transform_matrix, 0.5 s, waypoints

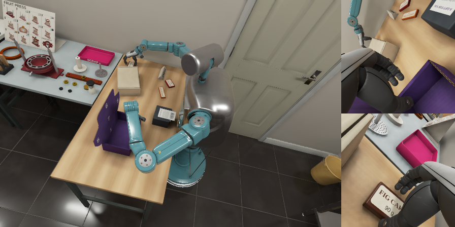R 596 -535 25, 0 1 -100, 100 -3 0, 63, tips 15 7 125, 21 84 125, 4 85 125. L 464 75 135, 26 -3 -97, 9 100 0, 35, tips 15 -22 124, 22 -72 125, 4 -72 125. Base. Camera 312 782 1070, -8 -63 -77, -98 -8 16
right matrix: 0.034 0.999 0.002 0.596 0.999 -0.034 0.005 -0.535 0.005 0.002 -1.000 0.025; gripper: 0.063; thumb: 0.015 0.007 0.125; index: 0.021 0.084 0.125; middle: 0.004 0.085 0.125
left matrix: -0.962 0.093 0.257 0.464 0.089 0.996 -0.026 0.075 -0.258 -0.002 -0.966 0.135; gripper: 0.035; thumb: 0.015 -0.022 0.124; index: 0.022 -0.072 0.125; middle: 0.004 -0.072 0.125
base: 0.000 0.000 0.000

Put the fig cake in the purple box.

right matrix: 0.034 0.999 0.003 0.597 0.999 -0.034 0.006 -0.534 0.006 0.003 -1.000 0.016; gripper: 0.045; thumb: 0.015 0.017 0.124; index: 0.021 0.073 0.125; middle: 0.004 0.077 0.125
left matrix: -0.962 0.093 0.257 0.464 0.090 0.996 -0.026 0.075 -0.258 -0.002 -0.966 0.135; thumb: 0.015 -0.022 0.125; index: 0.022 -0.072 0.126; middle: 0.004 -0.071 0.125
